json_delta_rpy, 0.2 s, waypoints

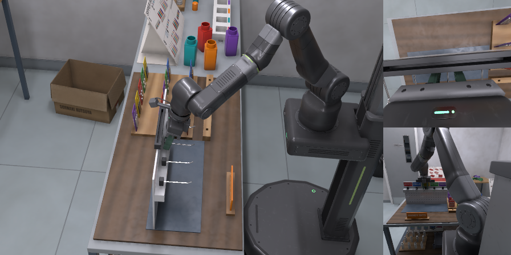R 609 299 205, 26 1 -97, 2 -100 0, 30. Base. Camera 491 1485 1375, 3 -73 -68, -100 -7 4

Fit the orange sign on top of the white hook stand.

{"arm": {"position": {"x": -9.1, "y": 0.0, "z": 17.1}, "rotation": {"roll": -0.1, "pitch": 0.1, "yaw": 0.3}, "grip": 0.31}}
